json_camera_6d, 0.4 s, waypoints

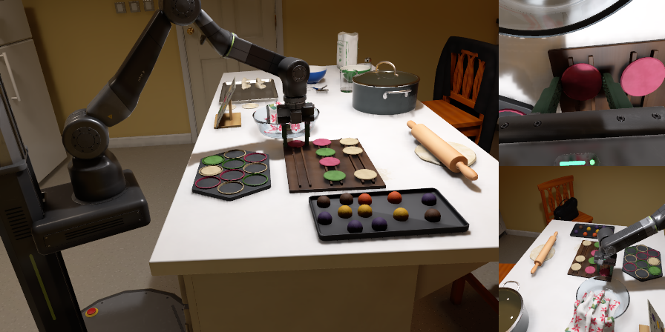R 148 -76 1267, 8 90 42, 100 -6 -6, 57. Base. Camera 503, -7 -90 -42
{"arm": {"position": [0.148, -0.076, 1.267], "rotation": [0.026, -0.422, 0.906, 0.997, -0.057, -0.056], "gripper": 0.057}, "base": [0.000, 0.000, 0.000]}

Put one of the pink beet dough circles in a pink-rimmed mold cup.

{"arm": {"position": [0.148, -0.085, 1.262], "rotation": [0.027, -0.422, 0.906, 0.997, -0.055, -0.055], "gripper": 0.055}, "base": [0.000, 0.000, 0.000]}
